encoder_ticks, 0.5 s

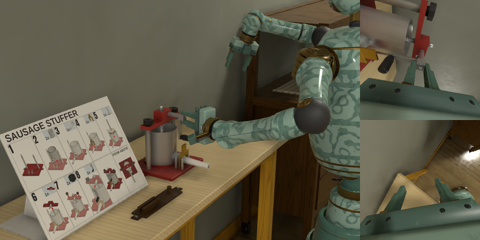R joints 93 16 -72 65 -142 104 42, 651 -94 208, 32 11 -94, -43 -87 -25, 71. L joints 110 130 -133 125 -116 -24 101, 362 489 176, 100 -9 0, 0 0 100, 19. Torso joints 333. Base. Camera -858 1684 727, 69 -66 -31, -69 -72 0
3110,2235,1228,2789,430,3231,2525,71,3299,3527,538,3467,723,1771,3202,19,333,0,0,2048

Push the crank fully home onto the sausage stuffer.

3110,2235,1228,2790,430,3231,2525,71,3301,3526,537,3467,725,1773,3199,39,333,0,0,2048
